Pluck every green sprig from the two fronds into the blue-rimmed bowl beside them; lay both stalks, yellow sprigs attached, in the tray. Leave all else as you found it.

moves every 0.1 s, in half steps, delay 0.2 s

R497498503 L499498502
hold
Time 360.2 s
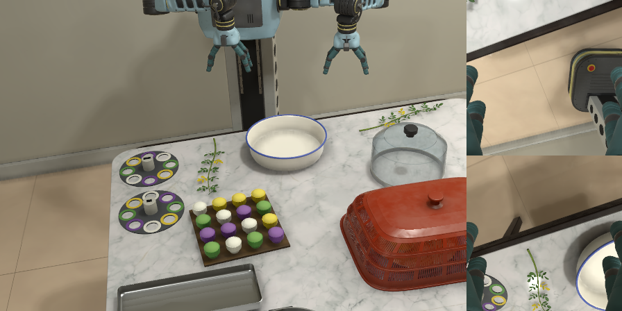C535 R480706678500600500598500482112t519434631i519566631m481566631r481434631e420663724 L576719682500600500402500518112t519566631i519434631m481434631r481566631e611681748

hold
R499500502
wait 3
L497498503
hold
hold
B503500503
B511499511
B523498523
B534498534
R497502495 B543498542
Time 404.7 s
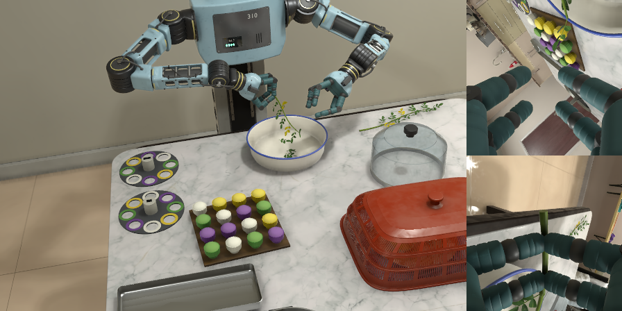C535 R516732667574563523556423530000t519494609i519506609m481506609r481494609e400692654 L544713610431537438563574474022t519520631i519481631m481481631r481519631e606710714

R466518448471516540500 L479502492
R457518437474518537500e516458494 L465506485
R455518436477518533500 L452510479
R460516446480516528500 L446512476
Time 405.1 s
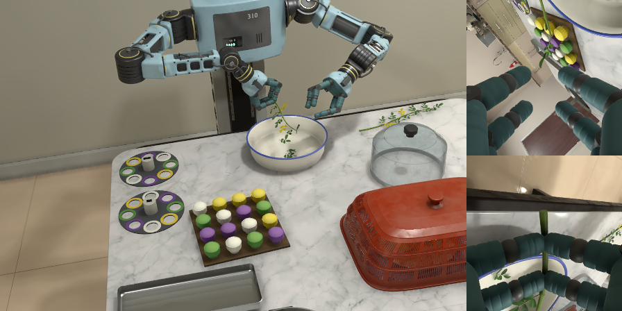C535 R513735661558582506574445539000t519494609i519506609m481506609r481494609e406686651 L543713609431537438562574474022t519520631i519481631m481481631r481519631e606711713

R468512458486512521500 L445510475
R481506476490506514500 L445510475
R490502491 L446510477
L453508481
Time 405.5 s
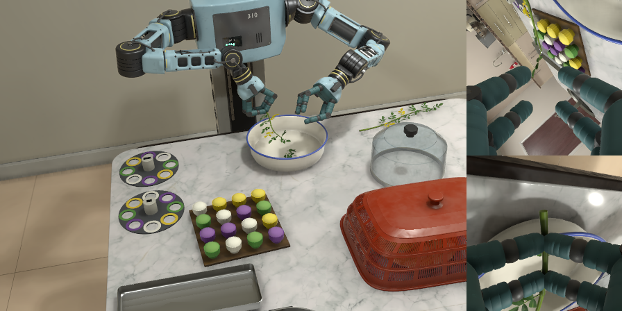C535 R506738651543590491586463537000t519494609i519506609m481506609r481494609e407681651 L535715605431537438562574474022t519520631i519481631m481481631r481519631e602713707

L464506486
R499500502 L479502492
hold
hold
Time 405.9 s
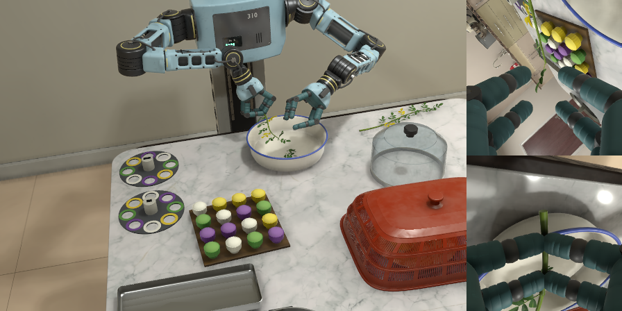C535 R505739649540591488587467537000t519494609i519506609m481506609r481494609e407680651 L526717601431537438562574474022t519520631i519481631m481481631r481519631e597714702

hold
R500510500 L498508499
R498520499 L497520497
R501526498 L492528492
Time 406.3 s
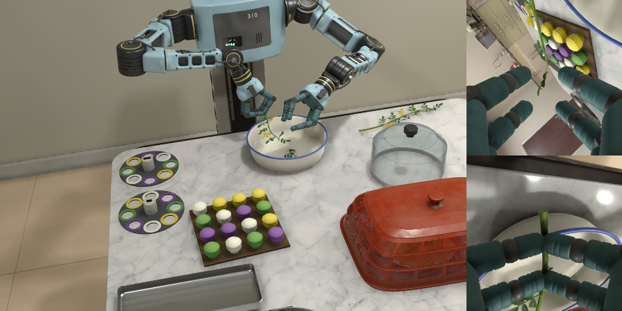C535 R505739649540591488587467537000t519494609i519506609m481506609r481494609e408680651 L525717600431537438563574474022t519520631i519481631m481481631r481519631e597714701

R501524498 L485530486
R502520499 L475528479
R500514500 L466524472498498499500
R500508500 L464522472
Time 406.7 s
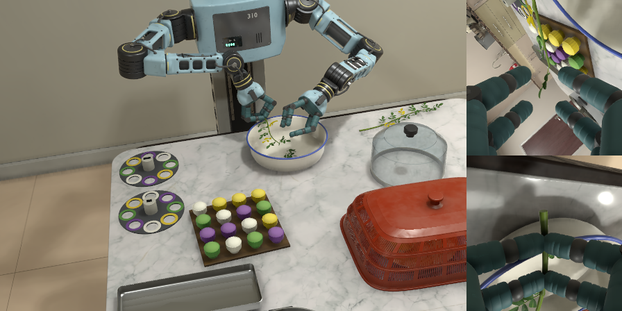C535 R505744648540591488587467537000t519494609i519506609m481506609r481494609e408683650 L523722598431537438562574474022t519520631i519481631m481481631r481519631e594717700

L468520473
L475518479
L481514485
L490508491
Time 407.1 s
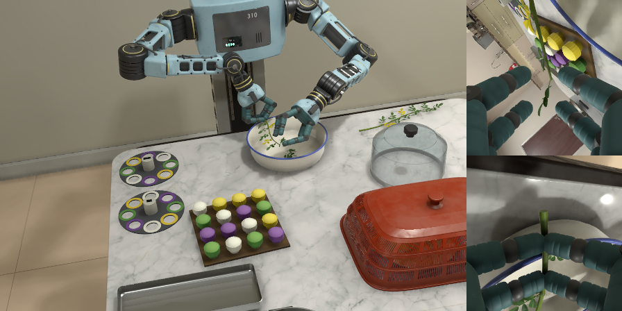C535 R506744648540591488587467537000t519494609i519506609m481506609r481494609e408683650 L517726593431537437563573474022t519520631i519481631m481481631r481519631e589718695

hold
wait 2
Lt500510500i500504501m500504501r500496500
Lt500511501r500494500
Lt500511501
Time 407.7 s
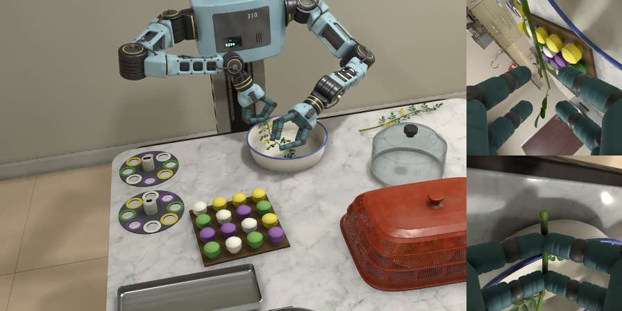C535 R506744648540591488587467537000t519494609i519506609m481506609r481494609e408683650 L516727592431537437563573474022t519520631i519481631m481481631r481519631e587719694

Lt500510500i500505500m500505500r500494499
Li500505499m500505499r500493498
Li500505499m500506499r500493498
Lm500505499r500494498
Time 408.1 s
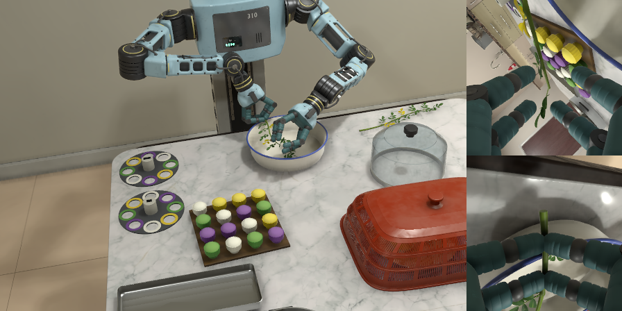C535 R506744648540591488587467537000t519494609i519506609m481506609r481494609e408683650 L516727592431537437563573474032t519534632i519486632m481486632r481512631e587719694

Li500502500r500494499
Lm500505499
Lr500494498
Ri500489491m500490491r500511490 Lm500506499r500492497
Lm500507498r500492496
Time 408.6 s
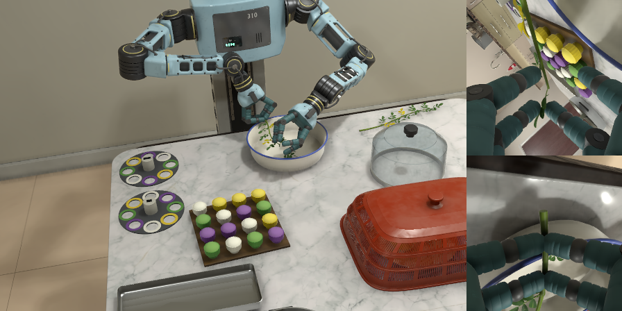C535 R506744648540591488587467537000t519494609i519506609m481506609r481494609e408683650 L516727592431537437563573474031t519537631i519490631m481489632r481508631e587719694

Lm500508497r500492496
L498498501499502498500i500502500m500509497r500492496
L497496503490504491500
L495496505478508482500
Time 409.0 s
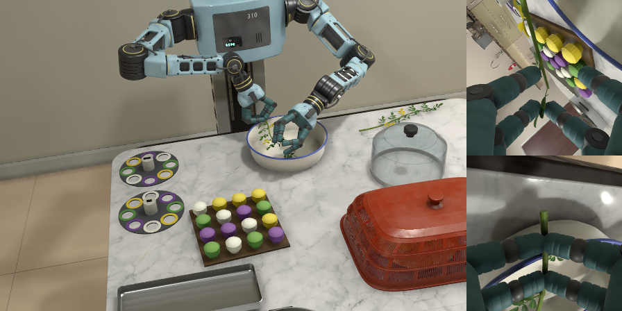C535 R506744648540591488587467537000t519494609i519506609m481506609r481494609e408683650 L516727592431537437563573474031t519537631i519490631m481490632r481507630e587719694

L495494505467510475500
L494494507464512472500
L494494507463512469500
L494492507464512470500
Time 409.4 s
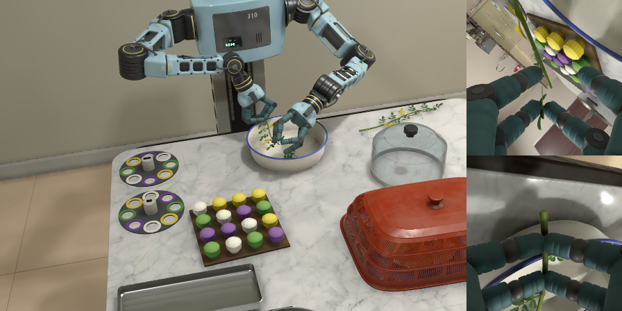C535 R506744648540591488587467537000t519494609i519506609m481506609r481494609e408683650 L516726592432536436568565465030t519537631i519491631m481491632r481507630e588719694

L494490507471510478500
L498486508481506487500
L510482517491504494500
L528476528
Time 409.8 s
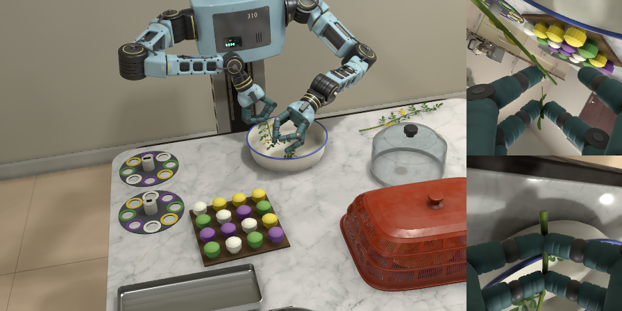C535 R506744648540591488587467537000t519494609i519506609m481506609r481494609e408683650 L515725593433534433574543448030t519537631i519491631m481491632r481507630e589718695

L546474545506500500500
L559478559518498503500
L557500565546496506500
L549526565572496509500
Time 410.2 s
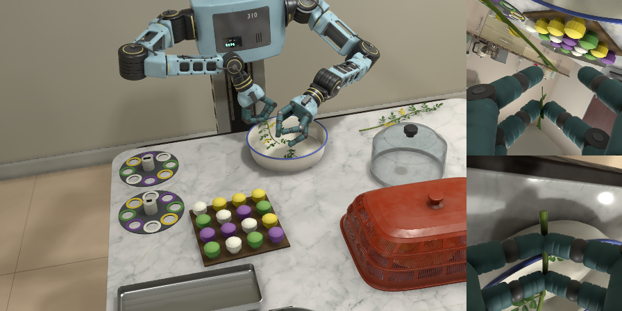C535 R506744648540591488587467537000t519494609i519506609m481506609r481494609e408683650 L519722597434533433574539446029t519537631i519491631m481491632r481507630e593717699

L540548560593494510500
L534560559601494510500e505470481
L518576556601494510500
L503588550593494510500
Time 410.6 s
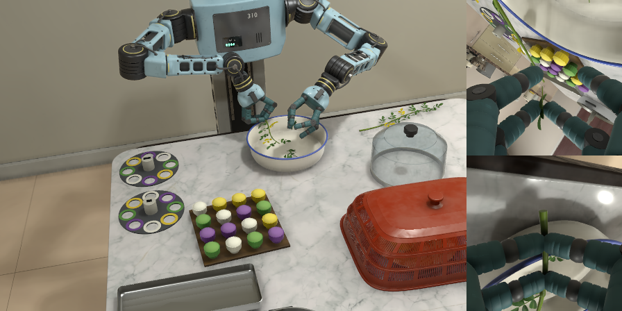C535 R506744648540591488587467537000t519494609i519506609m481506609r481494609e408683650 L528725608433552446573558465029t519537631i519491631m481491632r481507630e600712703

L485588540573496507500
L478576529552498506500
L481548518529498501500
hold
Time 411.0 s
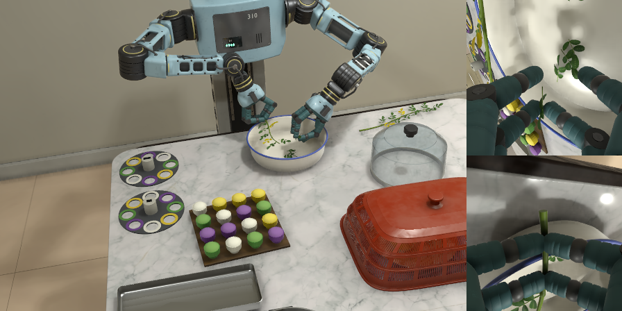C535 R506744648540591488587467537000t519494609i519506609m481506609r481494609e408683650 L529741618431570480570571507029t519537631i519491631m481491632r481507630e596712698

L497506503504500499500
L499500502
hold
Li500499500m500501499r500498499
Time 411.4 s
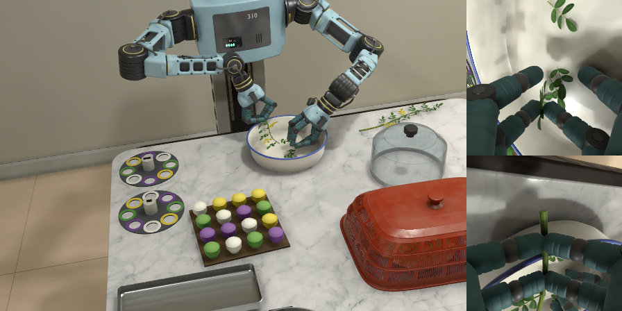C535 R506744648540591488587467537000t519494609i519506609m481506609r481494609e408683650 L527746619431571486569571514029t519537631i519491631m481491632r481507630e595713697

R498498501 Li500499500r500499500
R496490501500502500500 L499494502t500501500m500499500r500501500
R488470491502512499500 L506476502t500502500i500497500m500498500r500503500
R477452477503524495500 L511452505t500499500i500498500
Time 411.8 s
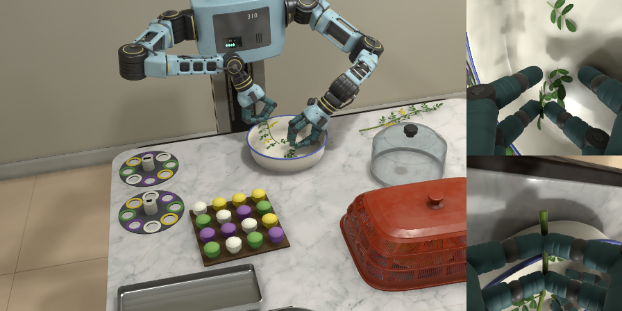C535 R505744648540591488587467537000t519494609i519506609m481506609r481494609e408683650 L527746619431571487569571514030t519537631i519491631m481490632r481507630e595713697

R455442457505546489500e453478523 L518420511t500495500
R437442440504566486500e436480531 L521400522501502502500t500492500i500490500m500491500r500511501
R434444437502582484500e444478531 L521396547506508510500t500491500i500485500m500485499r500515501
R442450443500590484500 L514404574510514515500t500492500i500487500m500488499
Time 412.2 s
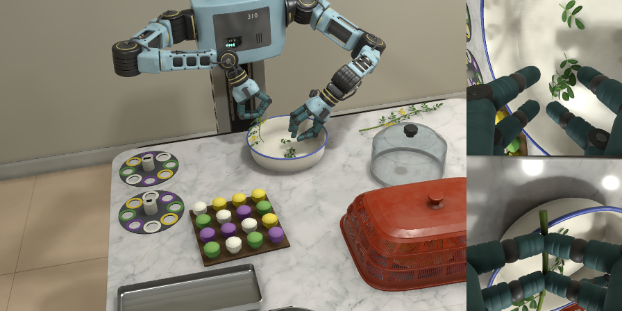C535 R501737643540590483591463520000t519494609i519506609m481506609r481494609e404681652 L530737620431571486569571514030t519535631i519489631m481488632r481510630e596710698

R466460458497594487500 L510414596511520520500r500508500
R486470467498594491500 L507424605513522522500e532488544
R502482476499594496500 L504438594513520522500e529488541
R508490477502594501500 L503452573510516517500
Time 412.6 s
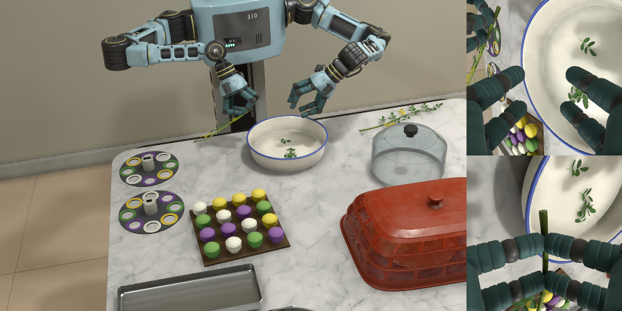C535 R491728633534587463585455472000t519494609i519506609m481506609r481494609e396678656 L532720633424565495564576513035t519526631i519475631m481475631r481524631e602706702

R508496477507594504500 L501472544508510510500
R508498477513594507500m500490493 L498486522
R506498477521592508500e597494476 L498496508
R506498479527590507500e585496483
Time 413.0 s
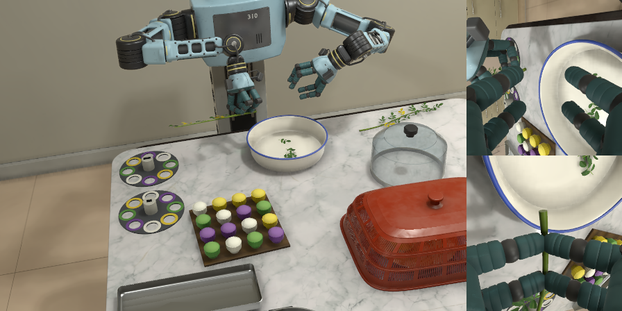C535 R492727628509588453556457430000t519494609i519506609m481506609r481494609e409675651 L533712644419558505559580512035t519525631i519474631m481475631r481525631e606704708

R506498479534586505500e575502489
R504498478539584502500e564512492
R502498478544580497500e551516495
R500498477548580492500e538510498
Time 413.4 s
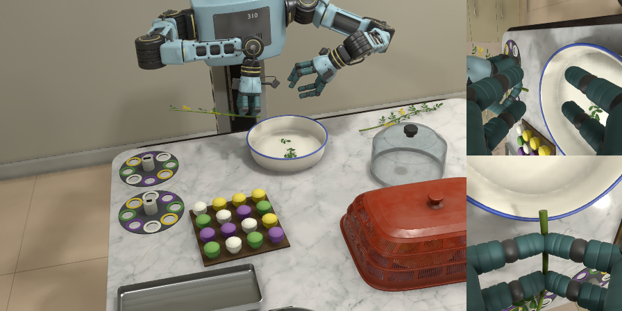C535 R493727625484594472512473404000t519494609i519506609m481506609r481494609e424675647 L533712645419558506558580512035t519525631i519474631m481475631r481525631e606704709

R500500477547578487500e525504500
R498500477546578481500e515512498
R497502479542580476500e497520497
R496504476538582473500
